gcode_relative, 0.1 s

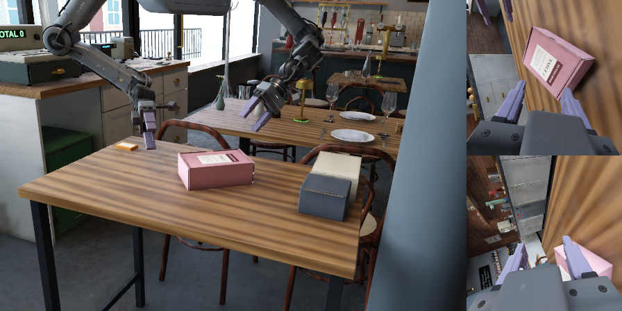R 257 -291 954, 87 -33 -38, -35 13 -93, 60. L 389 -20 998, -9 -71 -70, 8 69 -72, 60. Camera 1241 -824 1305, -71 62 -34, 64 76 5

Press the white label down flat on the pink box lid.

M2
